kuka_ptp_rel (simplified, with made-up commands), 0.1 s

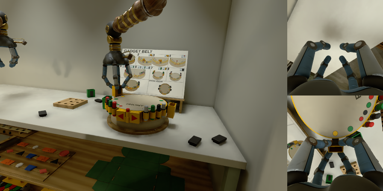R joints 53 65 -109 99 61 -83 -53, 611 -265 148, -5 -9 -99, -29 95 -7, 37, tips 0 -30 177, 30 -1 177, 0 27 177, -27 0 177. L joints 12 27 20 90 -10 -116 56, 640 518 216, 0 0 -100, 0 -100 0, 50, tips 0 35 179, 34 0 178, 0 -35 179, -35 0 179. Torso joints 613. Base. Camera -138 -578 303, 95 21 -25, 23 -97 4

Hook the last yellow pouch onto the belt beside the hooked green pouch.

R: PTP_REL {A1 0.04, A2 -0.20, A3 -0.21, A4 -0.26, A5 -0.22, A6 0.26, A7 -0.12}
R: GRIP(22.1)
L: GRIP(49.9)
